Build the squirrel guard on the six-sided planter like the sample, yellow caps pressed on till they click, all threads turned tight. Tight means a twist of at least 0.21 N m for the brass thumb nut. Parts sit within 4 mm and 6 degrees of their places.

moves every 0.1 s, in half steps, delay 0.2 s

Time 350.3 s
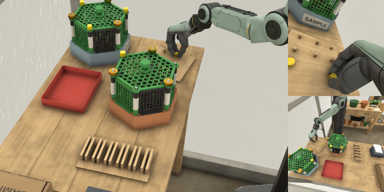C542 R542751597500600500436500577011t520539649i531570650m508569650r487549579e607663509

Rt501517495i499495498m500492497r500500496
R500496500t501514496i499495498
R500474500t501514496i499494498r500500496
R500448498t501514496m499492497r500500497
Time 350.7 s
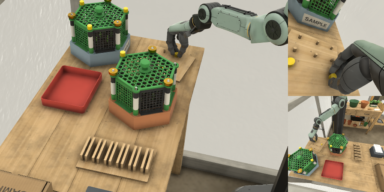C542 R542751597500600500436500577009t520541649i530569650m508568650r487549578e607663509

R494428489t501516495i499493497m499492496r500500497
R490418475t501518494i498492497m499491496r500501497
R484412462t502520493i498491496m500490495r500501497
R476412443498498498500i498491497r500501497
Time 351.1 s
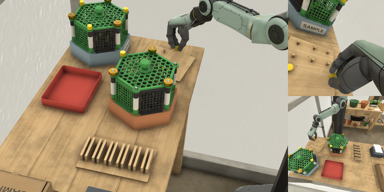C542 R541741596500600500436499577008t520541648i531569650m508568650r487549573e609665504

R469418426r500501497
R463428415
R458440406
R457448402498498500500r500501499
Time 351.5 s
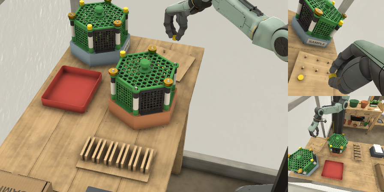C542 R537722584500600500435500576007t520542648i530569650m508567649r487550569e611668495

R457452400
R457454398
R457456398498498498500
R455456398
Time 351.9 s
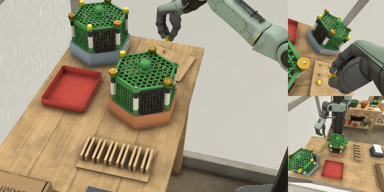C542 R528709563500600501435499576007t520542648i530569650m508567649r487552568e613671486

R454456396498498500500
R454456396
R456458396
R456460396
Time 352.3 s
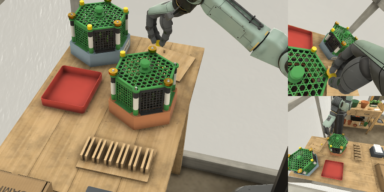C542 R518699540500600501434499576007t521542648i530569650m508567649r487552568e612671480

R454468396498496500500
R452482394
R457514402
R466556420
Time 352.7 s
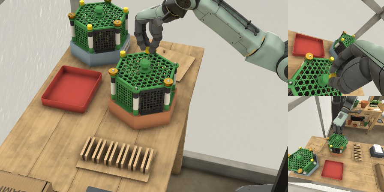C542 R509691517500600500434499575007t521542648i530569650m509567649r487552568e607670476

R477576447
R490570477
R499548496
R500522500500498500500
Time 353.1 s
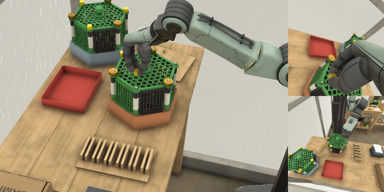C542 R501700500500600500433500574007t521542648i530569650m509567649r487552568e606670472

hold
R500500500
hold
R502506500501500504500
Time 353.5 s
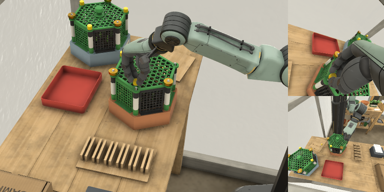C542 R501706499500600500433500574007t521542648i530569650m509567649r487552568e607671472

R502516500501500508500
R504522499501500508500
R504522499
R500514500
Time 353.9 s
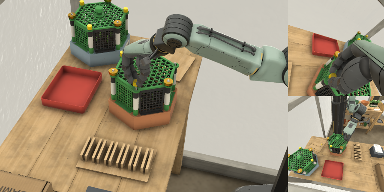C542 R501708499497600501433498574007t521542648i530569650m509567649r487552568e610671471

R500506500
Rt500519493
hold
R500500500
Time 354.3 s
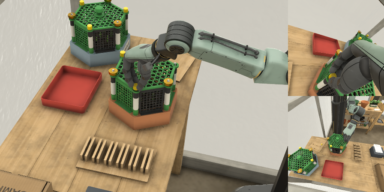C542 R501711499496600501433496574007t521542648i530569650m509567649r487552568e612672471

R500502500t501524491i498489496m499488494
R500504500t501525490i498488495m498487493
R500508500
R500510500
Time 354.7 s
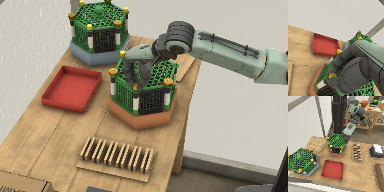C542 R501711499495600501433496574007t520542648i531569650m509567649r487552568e612672471

R500512502
R500514502
R500518502
R500520502
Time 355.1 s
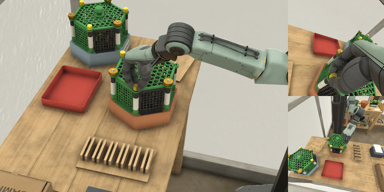C542 R501712499495600501433496574006t520543648i531569649m506566648r487552568e612672471

R500522502m501489495
Rt503525491
hold
R500520500
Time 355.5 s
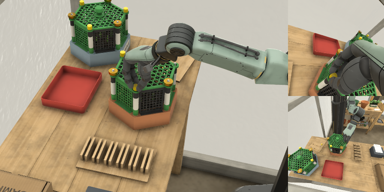C542 R501712499495600501433495574006t520542648i531568649m507566648r487552568e612672471

hold
R500522500
R500524500
R500526500
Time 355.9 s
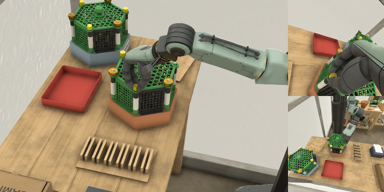C542 R501712499495600501433495574006t521542648i531568649m508566648r487552568e612672471

R500528500
R500530500
hold
hold
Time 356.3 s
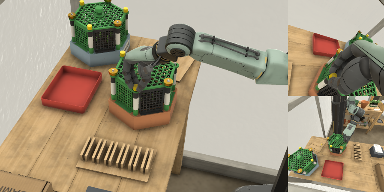C542 R501713499494600502433495574006t521541648i531568649m508566648r487552568e612672471

R500514500
R502502500
R500500500
hold
hold
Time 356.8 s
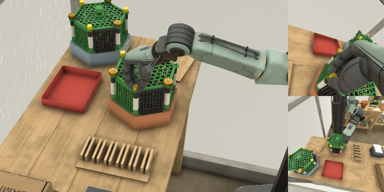C542 R501712499495600501433496574007t521541648i531568649m508566648r487552568e612672471

Rt501513496i499494498m499494498
R500504500t500499500i500499500m500499500
Ri500501500m500501500
Rt500499500
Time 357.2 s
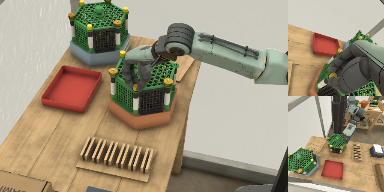C542 R501712499495600501433496574007t521541648i531568649m508566649r487552568e612672471

Ri500501500m500501500
Rt500499500i500501500m500502500
Rt500496500i500505500m500506500r500500501
Rt499493500i500509500m500512501r500498505
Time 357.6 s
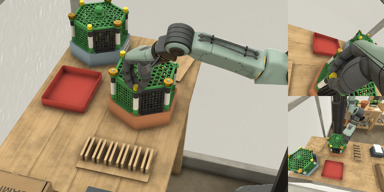C542 R501713499495600501433496574011t521539649i532570649m508567649r487552568e612672471

Rt499495500i499509500m500511501r500497508
Rt499498500i499504501m500506501r500497508
Rm500501500r500499506
Rm500499500r500500504
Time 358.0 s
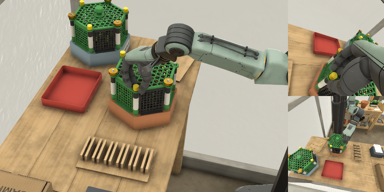C542 R501713499496600501433496574027t520533649i531579649m508579649r487549574e612672471

hold
R500498500
R500484500r500500501
R500460502
R507440517
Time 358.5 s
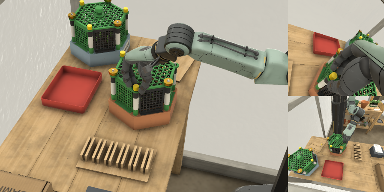C542 R501713499496600501433496574026t520533649i531579650m508579649r487549579e612672471

R515426544
R523438575
R531470598
R534500608
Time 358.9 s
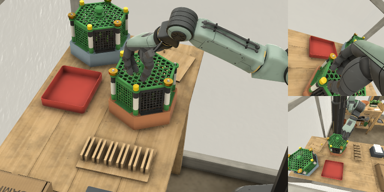C542 R503700504495600501433496574026t519533649i531579650m508579649r487548580e610671472

R537518609
R537524609
R536526608
R536530608502500500500
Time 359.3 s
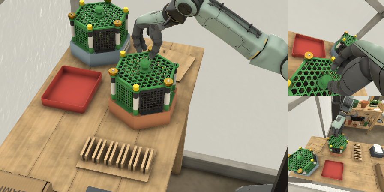C542 R510698527496600500432497574026t519533649i531579650m508579649r487548580e612671477

R536534608502496498500
R534542604502494498500
R531552598502492498500
R529568586502492498500
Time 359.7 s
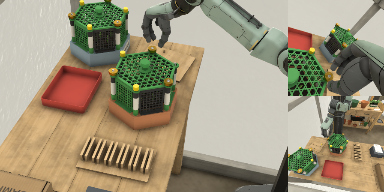C542 R519706554497600500431498572026t519533649i531579650m508579649r487548580e611670485

R524584571502492498500
R516600550502492498500
R507610527502492498500
R504602510502494498500
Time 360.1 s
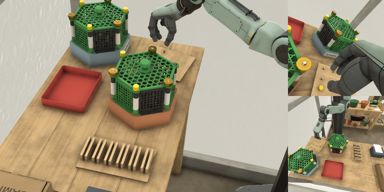C542 R524720570498600499427499568026t519533649i531579650m508579649r487548580e610669491

R500578500502496500500
R499550496
R499522496
hold
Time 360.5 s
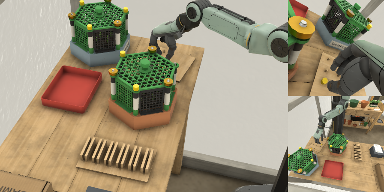C542 R526741575500600499423500564026t519533649i531579650m508579649r487548580e608667496

hold
hold
R500500498
hold
R500500498
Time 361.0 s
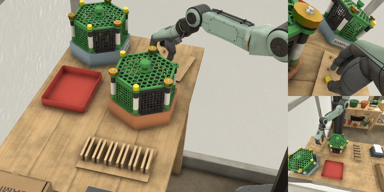C542 R526744574500600500423500564026t519533649i531579650m508579649r487548580e608667496

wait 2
R500514498
R500530498
R500534498
R498530500
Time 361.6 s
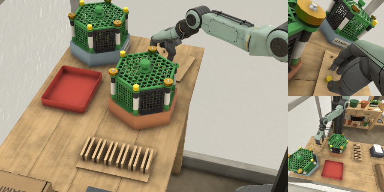C542 R526746574500600500423500564026t519533649i531579650m508579649r487548580e607667496

R500518500
hold
hold
R500500500
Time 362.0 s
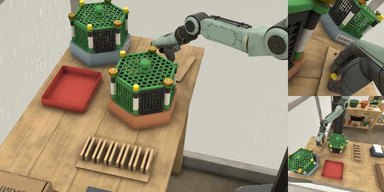C542 R525751574500600500423500564026t519533649i531578650m508579649r487548580e606666497

Rt500501500i500497500m500499500
Rt500505500i500494500m500496500
hold
Rt500504500i500494499m500496500
Rt500504500i500494499m500496500
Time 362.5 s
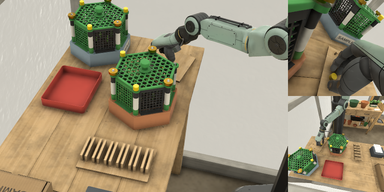C542 R525751574500600500423500564023t520535649i531576650m508577650r487548580e606666497

Rt500504500i500495500m500496500
Rt500504500i500496500m500496500
Rt500499500i500501500m500496500
Rm500495500
